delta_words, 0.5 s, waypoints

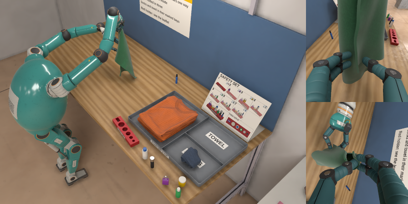R -243 1015 1903, 8 78 62, 41 -59 70, 0, tips 0 -6 143, 12 6 145, -12 6 144. L -274 1218 1931, 63 51 -59, -68 0 -73, 23, tips 0 20 145, 12 -20 146, -12 -20 146. Base. Camera 1488, -1 68 74, 100 1 0

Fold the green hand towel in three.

R right 0t500515492i500488495m500489495 L right 0 close 12t500495499i500505500m500505500
